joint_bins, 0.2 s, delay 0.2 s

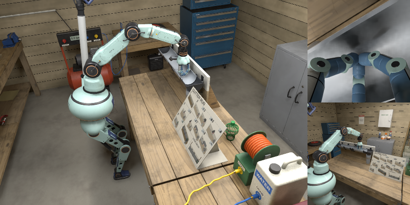R joints 11 39 64 2 68 -41, 597 -116 221, 0 0 -100, 87 49 0, 0, tips 0 -7 145, 7 4 144, -6 4 145. Torso joints 261. Base. Camera 27 -1544 1068, 18 79 -58, 96 -27 -6

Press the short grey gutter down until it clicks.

128 131 128 128 126 128 9 128 128 128 128 128 128 128 128 128 128 128 128 128
